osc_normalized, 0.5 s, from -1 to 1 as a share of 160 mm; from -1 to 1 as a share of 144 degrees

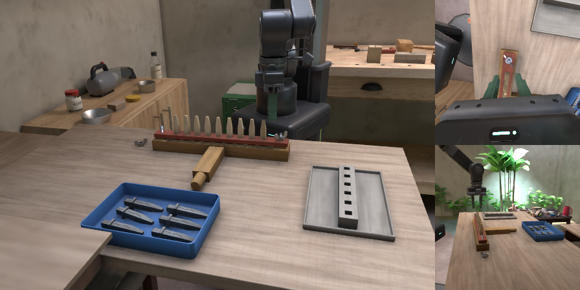R 364 179 130, 0 0 -100, 80 60 0, 36. Base. Camera 1161 692 469, -68 -61 -41, -65 76 -4

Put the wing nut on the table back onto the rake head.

[0.347, -0.736, 0.039, -0.001, -0.002, 0.125, 0.35, 0.000, 0.000, 0.000]
